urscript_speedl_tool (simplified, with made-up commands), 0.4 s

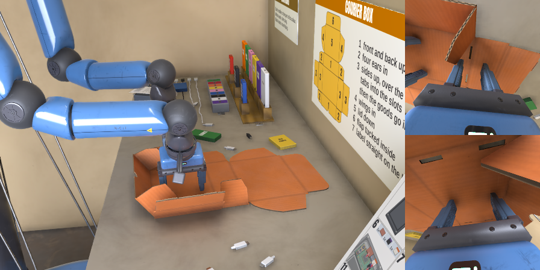R -81 538 937, -6 94 35, -99 0 -16, 80. L -121 523 1075, 2 99 -13, -15 13 98, 41. Base. Camera 557, -2 40 92, 100 6 0

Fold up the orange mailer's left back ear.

right: speedl(in_tool([0.000, 0.000, 0.000, 0.00, 0.00, 0.00]), a=5)
right: rq_move(37)
left: speedl(in_tool([-0.219, 0.099, -0.018, -0.11, -0.01, 0.08]), a=5)
left: rq_move(136)
set_base([0.000, 0.000, 0.000])
